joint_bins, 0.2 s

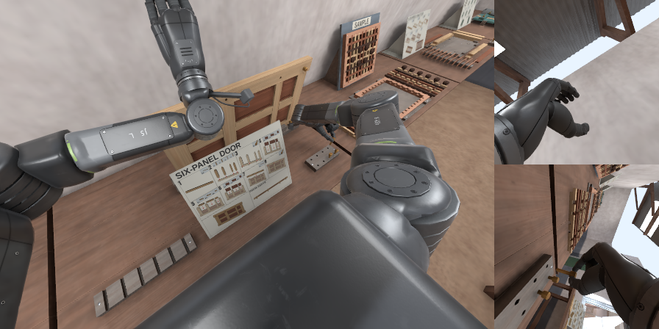R joints 64 65 -102 60 45 -92 66, 275 -701 97, -79 -23 -57, 28 -96 0, 4, tips 15 32 124, 16 58 125, 7 45 63, -10 43 56, -22 42 51. L joints 89 -4 -92 96 -38 -88 89, 494 -178 560, 98 -18 1, 2 7 -100, 60, tips 15 -9 124, 21 -84 126, 4 -84 126, -12 -84 122, -27 -87 109. Torso joints 389. Base. Head -35 55. Camera 51 -43 672, 47 -33 -82, -57 -82 0

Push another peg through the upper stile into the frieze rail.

140 150 137 161 126 118 135 0 128 128 128 128 128 128 128 128 128 128 128 128 128 128 128 128 128 128 128 128 128 128 160 128 128 128 128 128 128 128 128 128 128 128 128 128 128 128 128 128 128 128 128 128
